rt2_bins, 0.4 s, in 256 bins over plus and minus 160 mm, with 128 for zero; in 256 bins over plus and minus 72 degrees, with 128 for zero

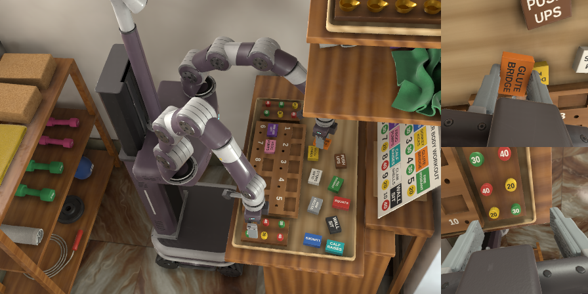R 343 -329 922, -1 0 -100, 0 -100 0, 94. L 542 70 849, 0 0 -100, -33 -94 0, 39. Base. Camera 514 -1093 2443, -18 56 -81, 98 17 -10

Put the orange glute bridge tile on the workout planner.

0 128 128 128 128 128 128 0 100 79 128 129 128 194 177 128 128 128
